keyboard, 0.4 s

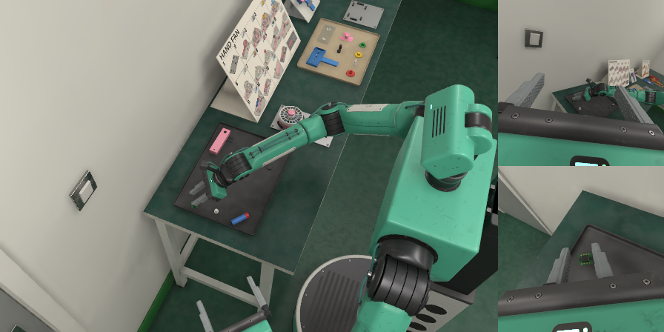R -170 1466 815, -71 68 -17, -24 0 97, 33. L -38 1051 341, -41 7 91, 90 -13 41, 110. Base. Camera 1526, 1 84 54, 100 -1 0

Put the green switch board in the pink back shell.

R> a3 f26 w1 e1
